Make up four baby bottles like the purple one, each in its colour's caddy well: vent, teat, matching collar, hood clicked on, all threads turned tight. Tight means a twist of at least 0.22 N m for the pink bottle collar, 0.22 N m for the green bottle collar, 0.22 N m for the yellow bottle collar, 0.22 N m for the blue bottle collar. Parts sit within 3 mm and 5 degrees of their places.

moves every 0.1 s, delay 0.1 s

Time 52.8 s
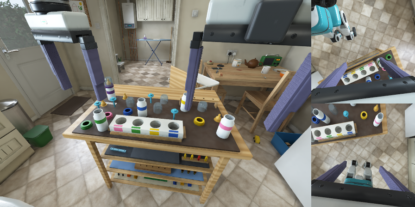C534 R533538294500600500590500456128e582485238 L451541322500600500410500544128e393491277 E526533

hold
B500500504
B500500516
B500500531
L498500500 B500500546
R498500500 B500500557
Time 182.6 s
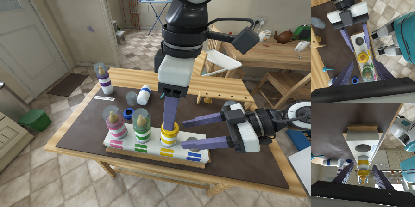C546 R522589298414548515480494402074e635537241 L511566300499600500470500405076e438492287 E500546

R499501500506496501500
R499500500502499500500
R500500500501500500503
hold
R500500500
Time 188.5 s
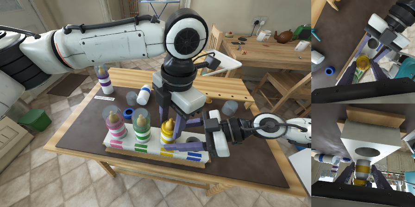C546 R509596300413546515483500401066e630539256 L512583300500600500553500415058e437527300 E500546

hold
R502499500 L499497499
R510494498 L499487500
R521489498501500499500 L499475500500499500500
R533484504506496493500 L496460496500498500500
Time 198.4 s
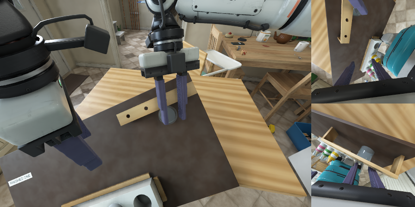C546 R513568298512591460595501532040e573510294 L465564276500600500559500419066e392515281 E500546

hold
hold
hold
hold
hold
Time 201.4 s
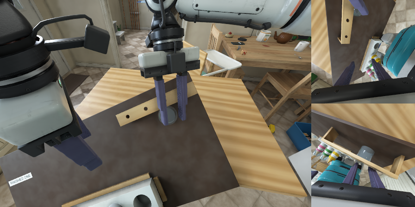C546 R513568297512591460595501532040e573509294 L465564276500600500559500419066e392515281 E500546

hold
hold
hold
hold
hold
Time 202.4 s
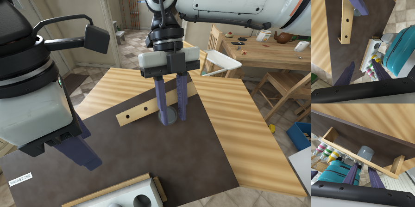C546 R513568297512591460595501532040e573509294 L465564276500600500559500419066e392515281 E500546

hold
hold
hold
hold
hold
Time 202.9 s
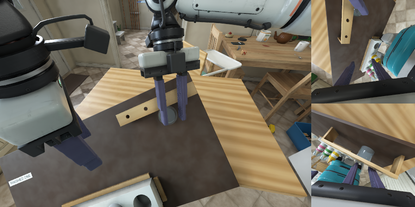C546 R513568297512591460595501532040e573509294 L465564276500600500559500419066e392515281 E500546

hold
hold
hold
hold
hold
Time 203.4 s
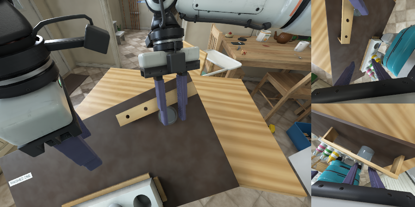C546 R513568297512591460595501532040e573509294 L465564276500600500559500419066e392515281 E500546

hold
hold
hold
hold
hold
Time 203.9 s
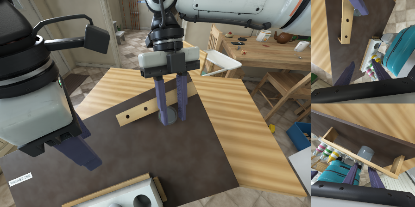C546 R513568297512591460595501532040e573509294 L465564276500600500559500419066e392515281 E500546

hold
hold
hold
hold
hold
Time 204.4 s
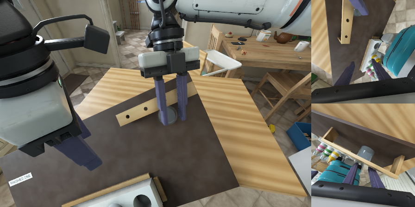C546 R513568297512591460595501532040e573509294 L465564276500600500559500419066e392515281 E500546

hold
hold
hold
hold
hold
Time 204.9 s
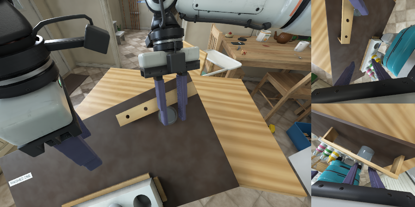C546 R513568297512591460595501532040e573509294 L465564276500600500559500419066e392515281 E500546

hold
hold
hold
hold
hold
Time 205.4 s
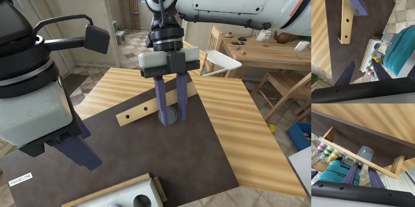C546 R513568297512591460595501532040e573509294 L465564276500600500559500419066e392515281 E500546

hold
hold
hold
hold
hold
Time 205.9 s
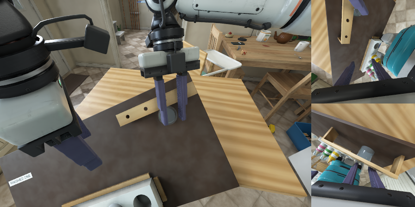C546 R513568297512591460595501532040e573509294 L465564276500600500559500419066e392515281 E500546

hold
hold
hold
hold
hold
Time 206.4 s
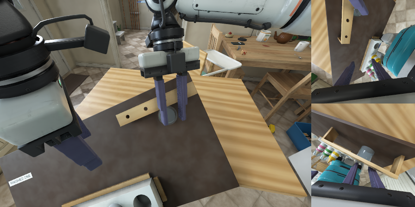C546 R513568297512591460595501532040e573509294 L465564276500600500559500419066e392515281 E500546

hold
hold
hold
hold
hold
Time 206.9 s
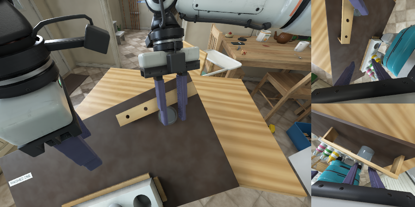C546 R513568297512591460595501532040e573509294 L465564276500600500559500419066e392515281 E500546

hold
hold
hold
hold
hold
L501500502500499499500
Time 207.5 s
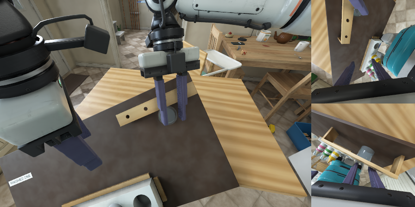C546 R513568297512591460595501532040e573509294 L465564276500600500559500419066e392515281 E500546

L502498504499498497500
L503497506498496494500
L505495508498494490500
L506492512497492487500
L505490516497490485500
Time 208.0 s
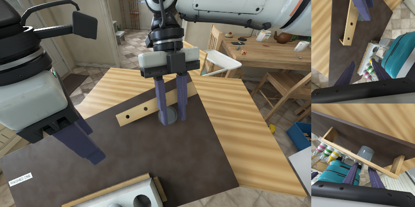C546 R512568297512591460595501532040e573509294 L467562278511599498564491423066e388517279 E500546

L504487520498488484500e478519483
L501484525498486482500e477520479
L496481531498483480500e474520472
L488479536500481479500e474520466
L479476540502479479500e474519460
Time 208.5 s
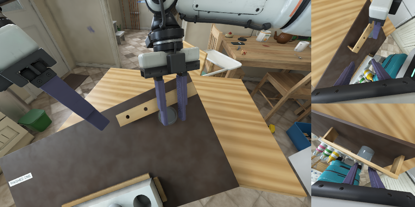C546 R512568297512591460595502532040e573509294 L467554290544590501574465443066e377527268 E500546

L469474544503477480500e476518457
L458473546505475481500
L446473545506473483500
L434472543508472485500
L424470538510471488500
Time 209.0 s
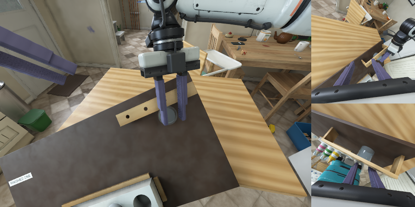C546 R512568297512591460595502532040e573509294 L442538315565567537576440476066e363535239 E500546

L416468530511471491500
Re498501501 L411466521512471495500e500489443
L409463512513471498500e505481444
L411459503513472502500e509477447
L415454495514474505500e513475452
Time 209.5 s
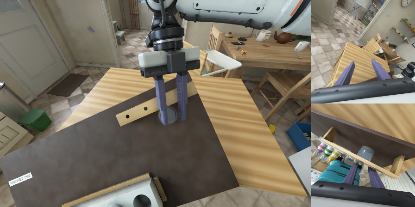C546 R513568297512591460595501532040e573509294 L396518324539548578576435502066e364528210 E500546

L422450488513476507500e516472458
L432447482512478509500e519471463
L443446480512480510500e521471467
L453446479511483511500e522471472
L463447480510485511500e521473478
